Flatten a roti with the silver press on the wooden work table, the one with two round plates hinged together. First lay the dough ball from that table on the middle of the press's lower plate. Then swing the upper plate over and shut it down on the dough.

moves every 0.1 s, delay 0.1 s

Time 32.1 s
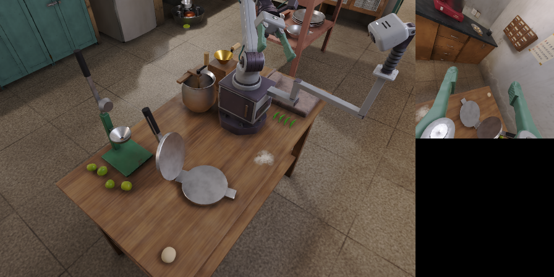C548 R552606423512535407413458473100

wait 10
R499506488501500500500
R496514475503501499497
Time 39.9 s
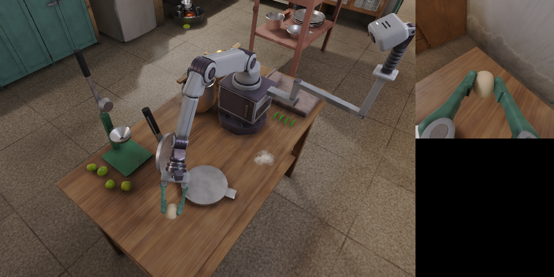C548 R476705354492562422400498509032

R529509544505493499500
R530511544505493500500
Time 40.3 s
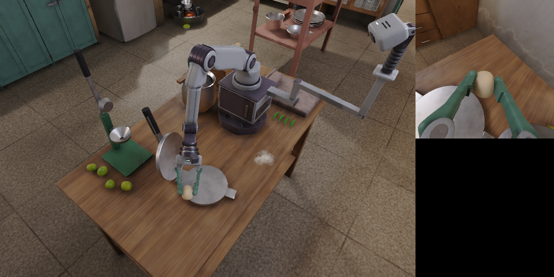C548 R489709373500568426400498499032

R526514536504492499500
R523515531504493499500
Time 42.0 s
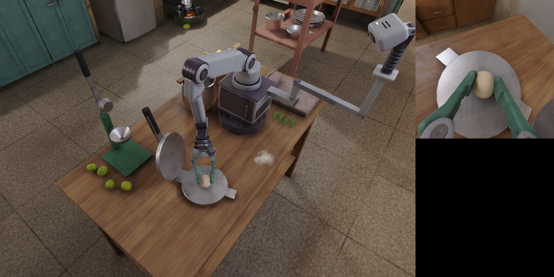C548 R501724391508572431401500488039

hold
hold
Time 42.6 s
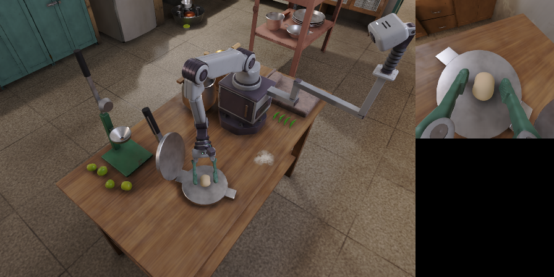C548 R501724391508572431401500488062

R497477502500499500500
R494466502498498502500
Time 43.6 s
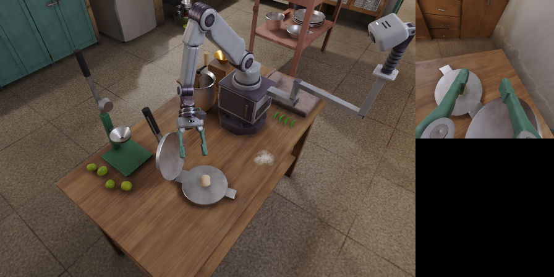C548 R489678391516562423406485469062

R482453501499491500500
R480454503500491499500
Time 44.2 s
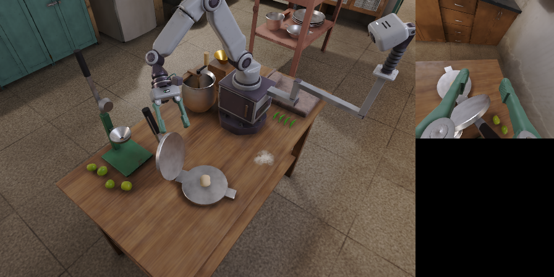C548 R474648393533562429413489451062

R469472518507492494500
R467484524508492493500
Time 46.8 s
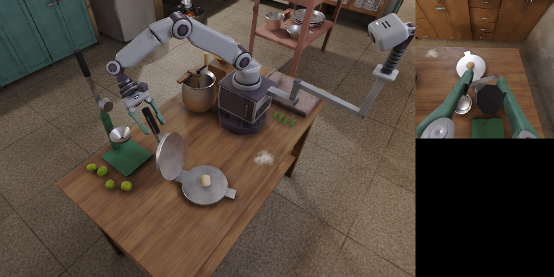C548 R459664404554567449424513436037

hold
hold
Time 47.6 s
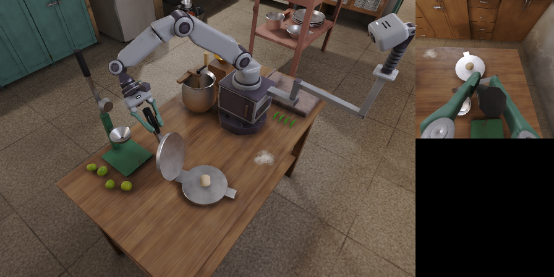C548 R463663402551568447423509437018

R539493486495500507500
R545496484494499508500
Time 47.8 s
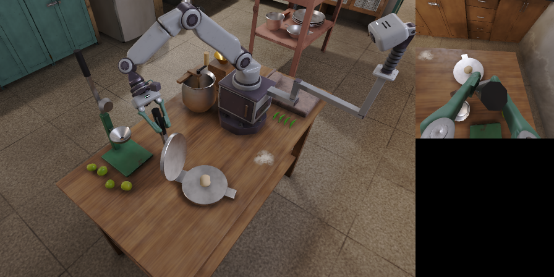C548 R471661399547569444422502437018

R547500483494499508500
R548504483494498508500
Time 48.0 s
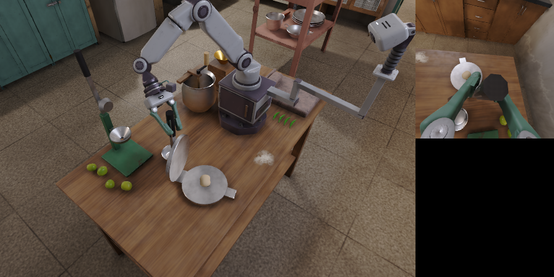C548 R481661395542569441422494437018

R548508483494497508500
R547513484494497508500
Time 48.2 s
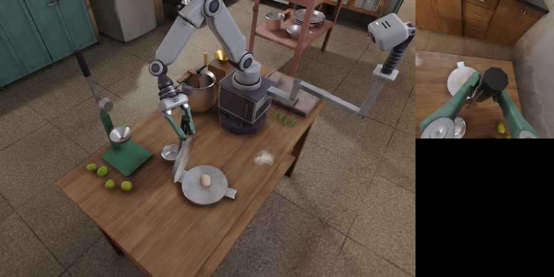C548 R491662392538569438424486437018

R546516484494496508500
R544521485495495508500
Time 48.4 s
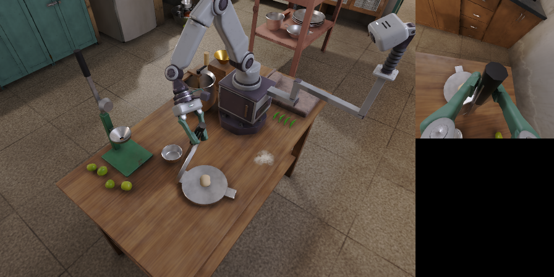C548 R501666388535568436427478436018

R543524486495495508500
R540528487496494508500
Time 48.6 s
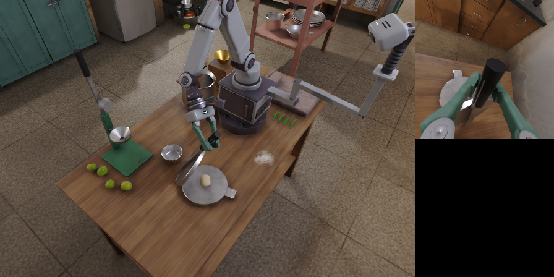C548 R510671385533568435431470434018

R539531488496493508500
R535535489497493508500
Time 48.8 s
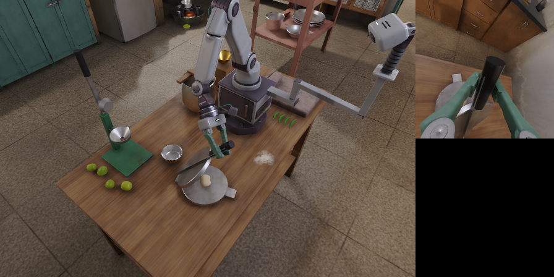C548 R519677383532568434436464432018

R532538489497493508500
R529542490498493508500
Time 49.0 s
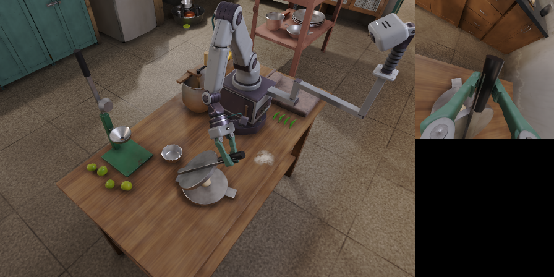C548 R526686380531569435442459430018

R525544490498492508505
R521545492499492507500
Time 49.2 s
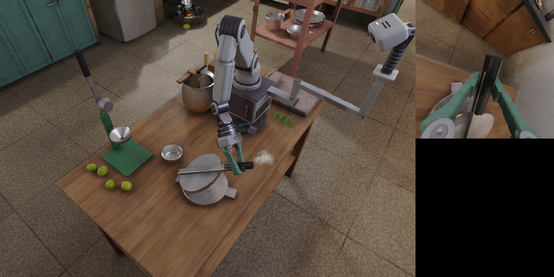C548 R532695378531570435449455427018

R517543493499493506500
R512539495500493505500
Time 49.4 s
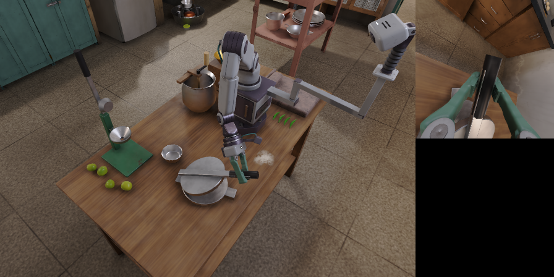C548 R536704377531571437455452425018

R508533497500494504500
R505527498500495503500
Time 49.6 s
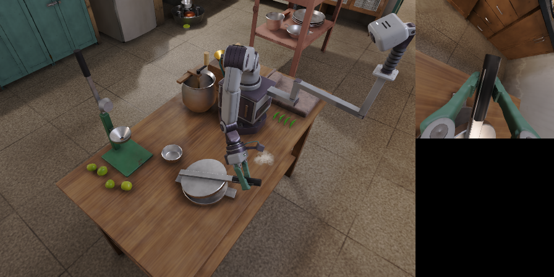C548 R539711376531572438460451423018

R503521499500497502520
R500512499500498501500
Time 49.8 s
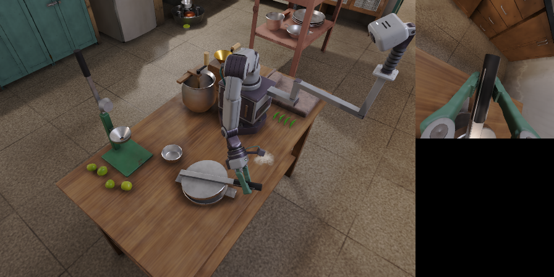C548 R540716376532573439463450422019

R499505500
R499501499
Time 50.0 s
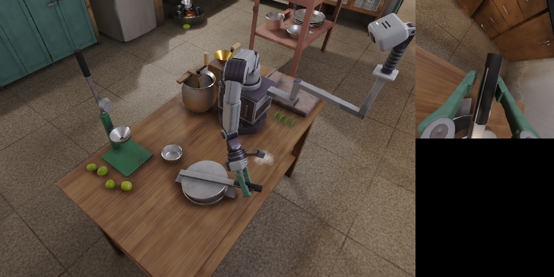C548 R539717376532573439464450421038

R500498500
R501488503
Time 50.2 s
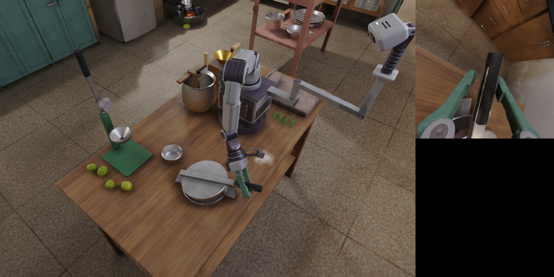C548 R539717376532573439464450421038

R503479507
R503475508
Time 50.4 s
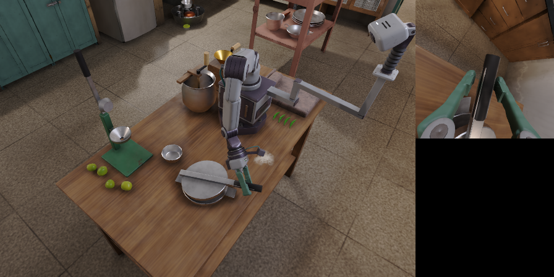C548 R540712378532573439464450421038

R503478507
R502487504
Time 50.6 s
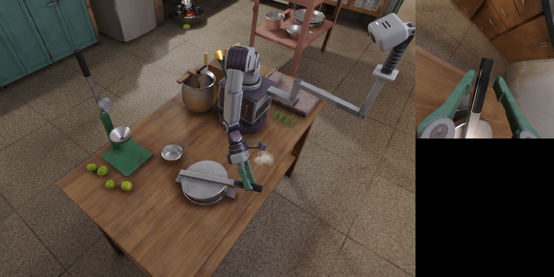C548 R540707379532573439464450421038

hold
R500500500
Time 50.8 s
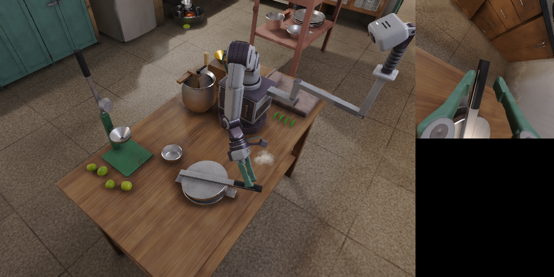C548 R541706380532573439464450421038

R500500500500500500475
hold
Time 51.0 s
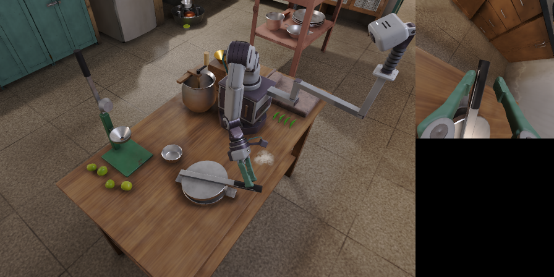C548 R541706380532573439464450421036

hold
hold
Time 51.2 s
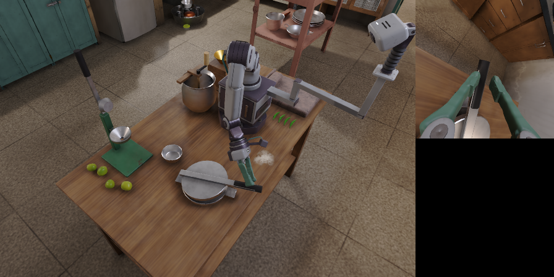C548 R541706380532573439464450421013

R500502500
R500508499
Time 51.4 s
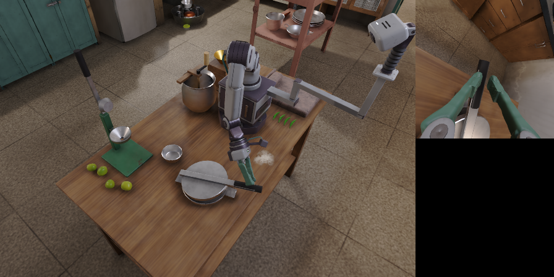C548 R541706380532573439464450421013

R501515499
R501518499
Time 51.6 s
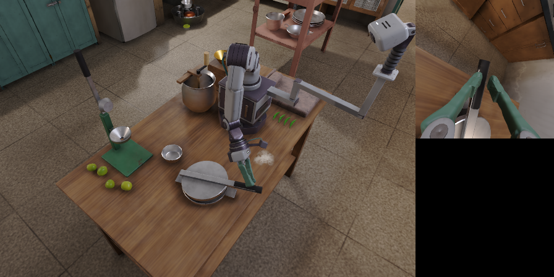C548 R541709380532573439464450421013

R501518498
R501517498
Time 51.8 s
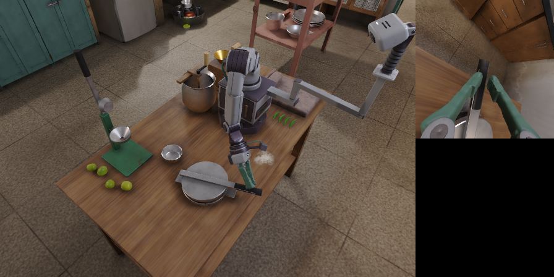C548 R542712380533573439464450421012

R500516498
R500516498
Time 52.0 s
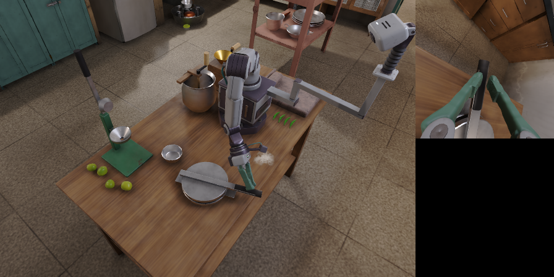C548 R542714380533572439464450421011

R500516498
hold
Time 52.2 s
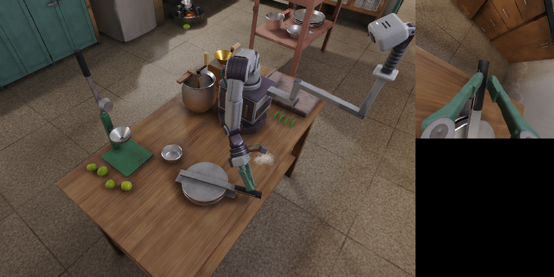C548 R542716380533572439464450421010

hold
hold
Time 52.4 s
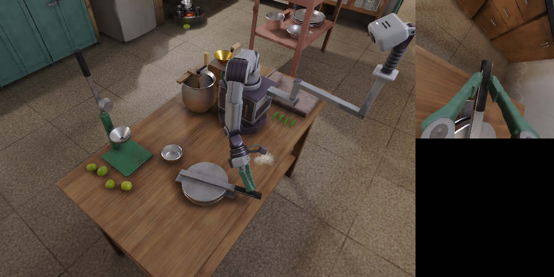C548 R542716380532572439464449422012

hold
R500509498
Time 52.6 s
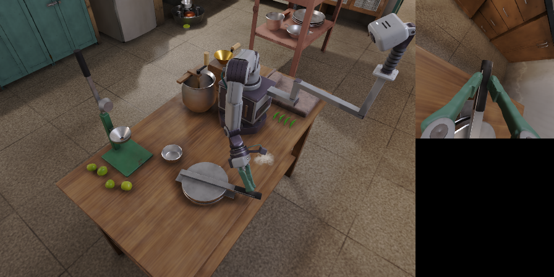C548 R542716380532572438464449422012

R500510498
R500511498
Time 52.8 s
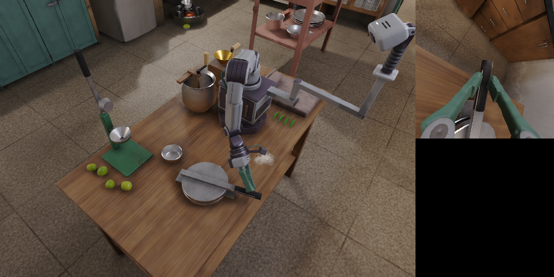C548 R542717380532572438464449422012

hold
R500510499
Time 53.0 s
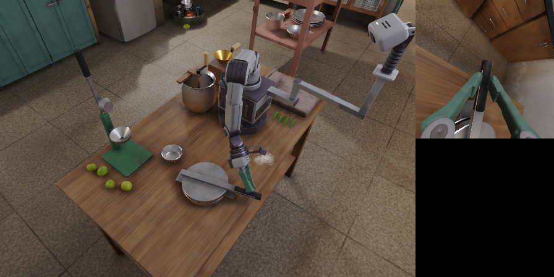C548 R542717379532572438464449422013

R500511499
hold
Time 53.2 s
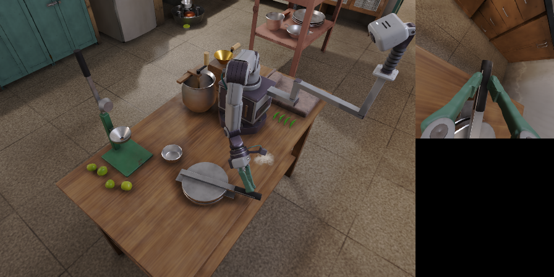C548 R542717379532572438464448422013

hold
R500511499
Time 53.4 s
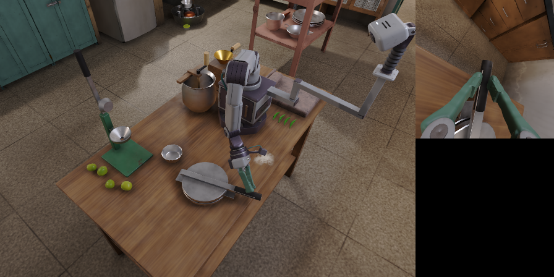C548 R542717379532571438464448422013

hold
hold
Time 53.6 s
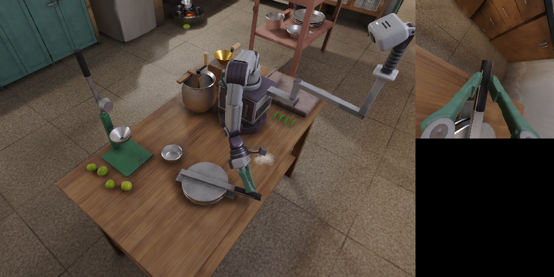C548 R542717379532571438464448422013

hold
hold
R499502500
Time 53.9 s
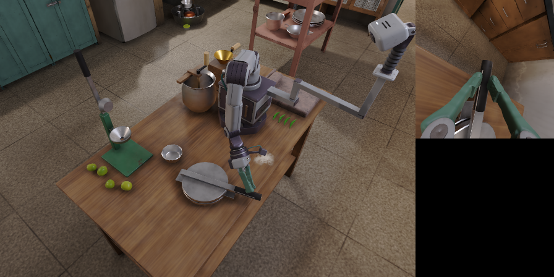C548 R542717379532571438464448422013

R499491500503501500540
R498479502502501500540
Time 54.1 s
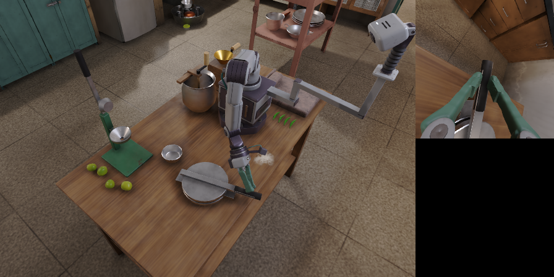C548 R542716380531573439464450422017

R498467504501500499540
R497461508501500499540
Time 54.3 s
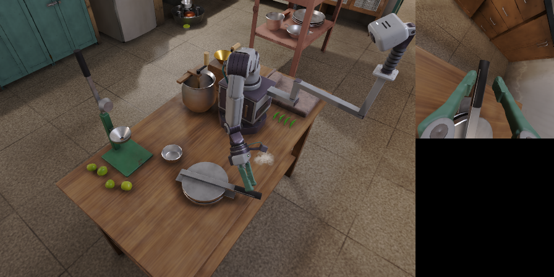C548 R541709380532573439463450421054

R496459510500500500536
R495461511
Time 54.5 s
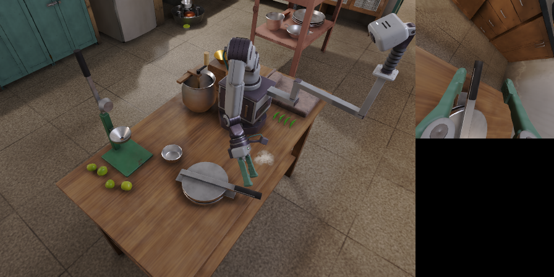C548 R540700382532573439463450421087

R495465511
R495472510
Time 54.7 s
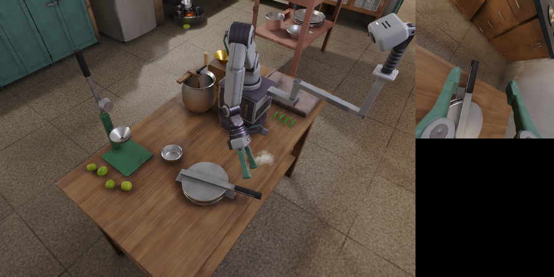C548 R539692385531573439463450422090

R496478508
R498487505
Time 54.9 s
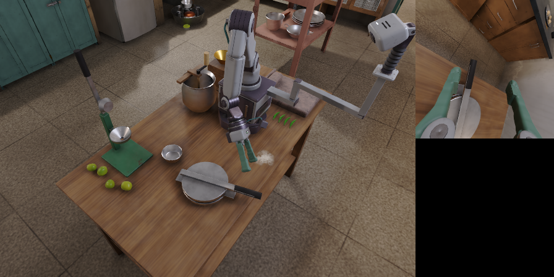C548 R538687386531573439463450422090

hold
hold
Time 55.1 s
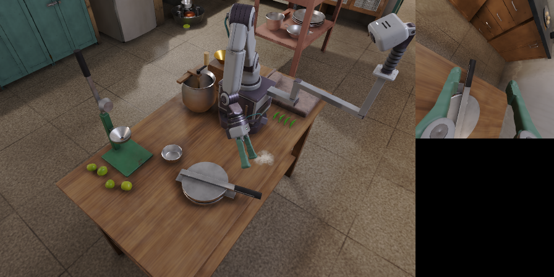C548 R538686387531573439463450422090

hold
hold
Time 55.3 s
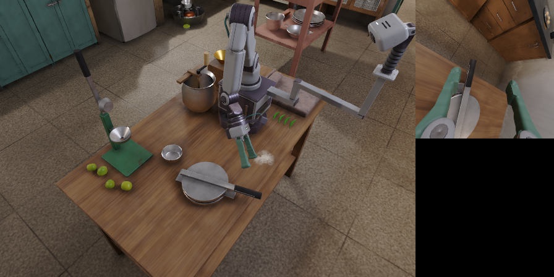C548 R538686387532573439463450422090

hold
hold
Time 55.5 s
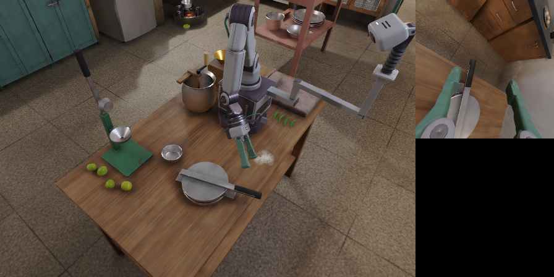C548 R538686387532573439463450422090

hold
hold
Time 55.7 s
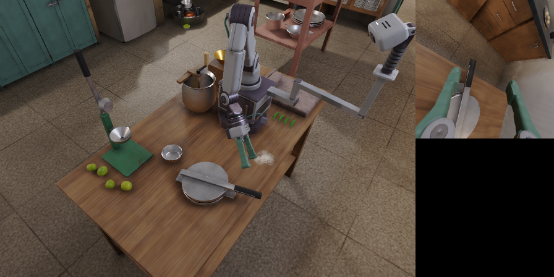C548 R538686387532573439463450422090

hold
hold
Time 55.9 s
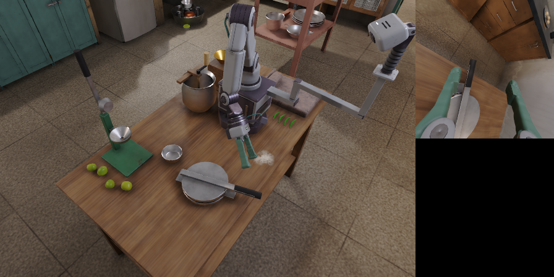C548 R538686387532573439463450422090

done
